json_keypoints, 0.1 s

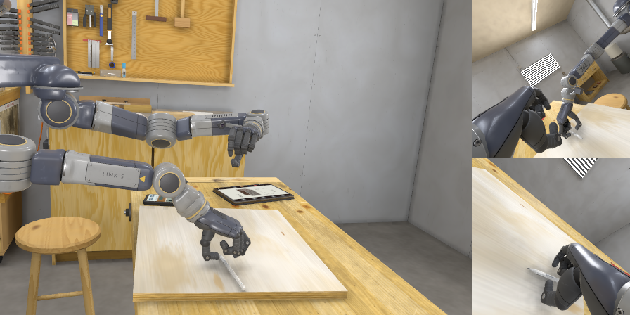R 657 210 30, 10 8 -99, 75 65 13, 16, tips 17 25 106, 17 69 108, 6 44 74, -10 40 66, -21 39 59. L 560 369 217, 17 -64 -75, -20 72 -67, 16, tips 17 -25 106, 17 -69 107, 6 -43 74, -10 -40 66, -21 -39 60. Camera 1112 -571 468, -49 85 -21, 86 51 7
{"right": {"points": [645.6, 200.1, 148.9, 643.3, 198.1, 27.5, 670.7, 221.6, 32.1], "thumb": [16.9, 25.0, 106.0], "index": [16.9, 69.0, 108.0], "middle": [6.2, 43.6, 74.2], "ring": [-10.0, 39.9, 66.2], "little": [-21.3, 39.2, 59.4]}, "left": {"points": [538.8, 445.6, 306.4, 556.2, 381.4, 204.9, 563.5, 355.6, 228.8], "thumb": [17.1, -25.1, 106.1], "index": [17.3, -68.7, 107.4], "middle": [6.2, -43.4, 74.3], "ring": [-9.9, -40.1, 66.1], "little": [-21.4, -39.1, 59.6]}}

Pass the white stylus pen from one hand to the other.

{"right": {"points": [646.4, 200.8, 143.7, 644.1, 198.7, 22.3, 671.5, 222.4, 26.9], "thumb": [16.8, 24.8, 106.1], "index": [16.6, 69.1, 107.9], "middle": [6.2, 43.3, 74.2], "ring": [-9.6, 40.1, 66.2], "little": [-20.5, 39.2, 60.0]}, "left": {"points": [538.9, 445.5, 306.4, 556.2, 381.4, 204.9, 563.6, 355.4, 228.9], "thumb": [17.0, -24.9, 106.2], "index": [17.3, -68.8, 107.4], "middle": [6.2, -43.9, 74.3], "ring": [-10.0, -40.2, 65.9], "little": [-21.0, -39.1, 59.6]}}
